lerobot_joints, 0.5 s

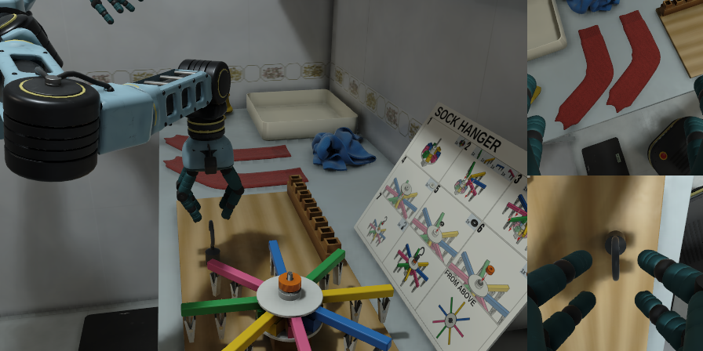R joints 114 102 -123 137 -100 87 61, 309 -352 925, 0 0 -100, -91 41 0, 32, tips 19 -24 131, 19 24 131, -19 24 131, -19 -24 131. L joints 63 69 -17 138 -82 91 -69, 386 183 1204, 55 -41 -73, -67 -73 -9, 112, tips 19 66 131, 19 -66 131, -19 -66 131, -19 66 131. Torso joints 705. Base. Camera -55 -1053 1339, 51 76 -41, 83 -56 0
{"right_j1.pos": 114.2, "right_j2.pos": 101.9, "right_j3.pos": -123.0, "right_j4.pos": 136.7, "right_j5.pos": -100.3, "right_j6.pos": 87.2, "right_j7.pos": 60.9, "right_grip.pos": 29, "right_thumb_x.pos": 18.8, "right_thumb_y.pos": -24.3, "right_thumb_z.pos": 130.9, "right_index_x.pos": 18.6, "right_index_y.pos": 24.4, "right_index_z.pos": 131.5, "right_middle_x.pos": -18.6, "right_middle_y.pos": 24.0, "right_middle_z.pos": 131.2, "right_ring_x.pos": -18.6, "right_ring_y.pos": -24.0, "right_ring_z.pos": 131.2, "left_j1.pos": 62.7, "left_j2.pos": 69.0, "left_j3.pos": -16.9, "left_j4.pos": 137.9, "left_j5.pos": -81.7, "left_j6.pos": 90.9, "left_j7.pos": -69.2, "left_grip.pos": 100, "left_thumb_x.pos": 18.6, "left_thumb_y.pos": 66.1, "left_thumb_z.pos": 131.0, "left_index_x.pos": 18.6, "left_index_y.pos": -66.2, "left_index_z.pos": 131.0, "left_middle_x.pos": -18.6, "left_middle_y.pos": -66.2, "left_middle_z.pos": 131.0, "left_ring_x.pos": -18.6, "left_ring_y.pos": 66.1, "left_ring_z.pos": 131.0, "t1.pos": 704.9, "forward.pos": 0.0, "left.pos": 0.0, "turn_left.pos": 0.0}

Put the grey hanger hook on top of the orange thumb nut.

{"right_j1.pos": 113.0, "right_j2.pos": 101.4, "right_j3.pos": -124.3, "right_j4.pos": 136.1, "right_j5.pos": -101.5, "right_j6.pos": 85.1, "right_j7.pos": 60.7, "right_grip.pos": 39, "right_thumb_x.pos": 18.8, "right_thumb_y.pos": -30.3, "right_thumb_z.pos": 130.9, "right_index_x.pos": 18.6, "right_index_y.pos": 30.4, "right_index_z.pos": 131.5, "right_middle_x.pos": -18.6, "right_middle_y.pos": 30.0, "right_middle_z.pos": 131.2, "right_ring_x.pos": -18.6, "right_ring_y.pos": -30.0, "right_ring_z.pos": 131.2, "left_j1.pos": 62.7, "left_j2.pos": 69.0, "left_j3.pos": -16.9, "left_j4.pos": 137.9, "left_j5.pos": -81.7, "left_j6.pos": 90.9, "left_j7.pos": -69.2, "left_grip.pos": 100, "left_thumb_x.pos": 18.6, "left_thumb_y.pos": 66.1, "left_thumb_z.pos": 131.0, "left_index_x.pos": 18.6, "left_index_y.pos": -66.2, "left_index_z.pos": 131.0, "left_middle_x.pos": -18.6, "left_middle_y.pos": -66.2, "left_middle_z.pos": 131.0, "left_ring_x.pos": -18.6, "left_ring_y.pos": 66.2, "left_ring_z.pos": 131.0, "t1.pos": 704.9, "forward.pos": 0.0, "left.pos": 0.0, "turn_left.pos": 0.0}
